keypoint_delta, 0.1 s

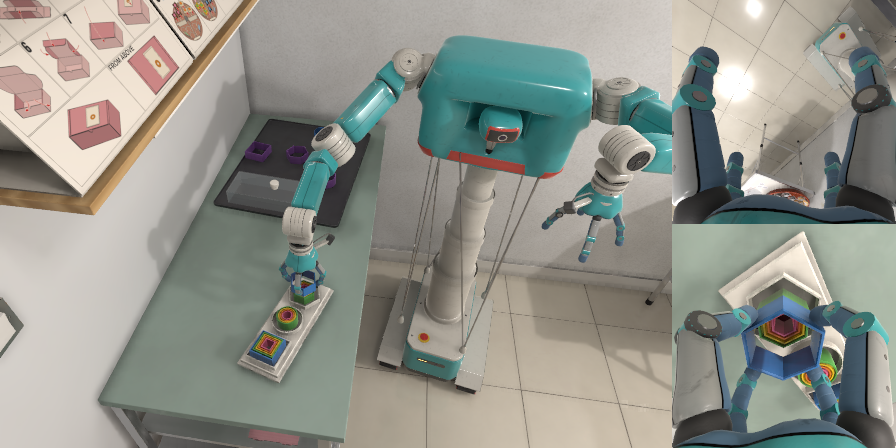R -78 984 803, 0 100 0, -18 0 -98, 62, tips 0 -38 123, 38 0 123, 0 37 123, -38 0 123. L 529 707 709, 0 100 0, -95 0 33, 126, tips 0 73 123, 73 0 123, 0 -73 123, -73 0 123. Base. Camera 1929, 1 69 72, 100 -1 0

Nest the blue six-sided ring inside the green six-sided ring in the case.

R501504501496500484503499512t500511497i483500495m500483496r518500495 L500500500r500500500 B500500500
